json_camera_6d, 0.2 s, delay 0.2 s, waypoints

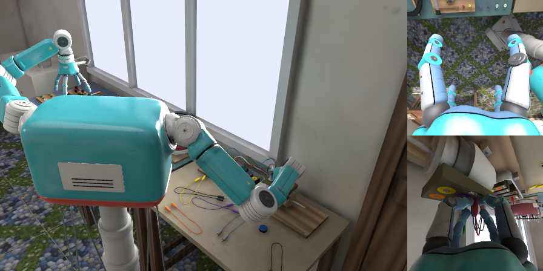R 318 194 1469, -7 33 94, -71 -68 19, 21, tips 0 -13 121, 15 0 123, 0 22 121, -22 0 121. L -566 -199 1465, -1 86 51, 100 4 -4, 126, tips 0 73 123, 73 0 123, 0 -73 123, -73 0 123. Base. Camera 1046, 2 -86 -50
{"right": {"position": [0.318, 0.194, 1.469], "rotation": [-0.698, 0.659, -0.279, -0.713, -0.676, 0.187], "gripper": 0.021, "thumb": [0.000, -0.013, 0.121], "index": [0.015, 0.000, 0.123], "middle": [0.000, 0.022, 0.121], "ring": [-0.022, 0.000, 0.121]}, "left": {"position": [-0.566, -0.199, 1.465], "rotation": [0.053, -0.505, 0.861, 0.998, 0.040, -0.038], "gripper": 0.126, "thumb": [0.000, 0.073, 0.123], "index": [0.073, 0.000, 0.123], "middle": [0.000, -0.073, 0.123], "ring": [-0.073, 0.000, 0.123]}, "base": [0.000, 0.000, 0.000]}

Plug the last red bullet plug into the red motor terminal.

{"right": {"position": [0.318, 0.194, 1.469], "rotation": [-0.699, 0.658, -0.280, -0.712, -0.676, 0.187], "gripper": 0.035, "thumb": [0.000, -0.024, 0.124], "index": [0.025, 0.000, 0.124], "middle": [0.000, 0.024, 0.123], "ring": [-0.024, 0.000, 0.124]}, "left": {"position": [-0.566, -0.199, 1.465], "rotation": [0.052, -0.499, 0.865, 0.999, 0.040, -0.038], "gripper": 0.126, "thumb": [0.000, 0.073, 0.123], "index": [0.073, 0.000, 0.123], "middle": [0.000, -0.073, 0.123], "ring": [-0.073, 0.000, 0.123]}, "base": [0.000, 0.000, 0.000]}
